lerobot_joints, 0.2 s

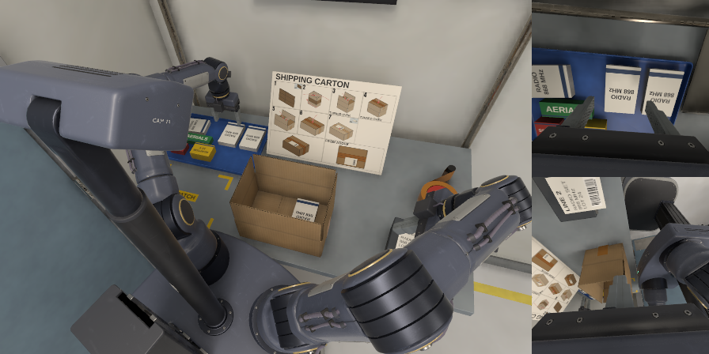R joints 39 2 18 101 11 89 58, 332 -278 1151, -10 57 -82, -98 -17 0, 0. L joints 44 46 36 70 -48 70 17, 532 445 954, 0 0 -100, 30 -95 0, 83. Torso joints 569. Base. Camera -87 -313 1832, 43 43 -79, 60 -80 -10
{"right_j1.pos": 39.2, "right_j2.pos": 1.9, "right_j3.pos": 17.8, "right_j4.pos": 100.6, "right_j5.pos": 10.7, "right_j6.pos": 88.5, "right_j7.pos": 58.4, "right_grip.pos": 0, "left_j1.pos": 43.8, "left_j2.pos": 46.0, "left_j3.pos": 36.4, "left_j4.pos": 70.4, "left_j5.pos": -48.0, "left_j6.pos": 70.1, "left_j7.pos": 16.9, "left_grip.pos": 76, "t1.pos": 569.3, "forward.pos": 0.0, "left.pos": 0.0, "turn_left.pos": 0.0}

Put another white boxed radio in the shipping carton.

{"right_j1.pos": 39.2, "right_j2.pos": 1.9, "right_j3.pos": 17.8, "right_j4.pos": 100.6, "right_j5.pos": 10.7, "right_j6.pos": 88.5, "right_j7.pos": 58.4, "right_grip.pos": 0, "left_j1.pos": 43.5, "left_j2.pos": 46.0, "left_j3.pos": 36.4, "left_j4.pos": 70.4, "left_j5.pos": -48.0, "left_j6.pos": 70.1, "left_j7.pos": 17.1, "left_grip.pos": 76, "t1.pos": 569.3, "forward.pos": 0.1, "left.pos": 0.1, "turn_left.pos": 0.0}
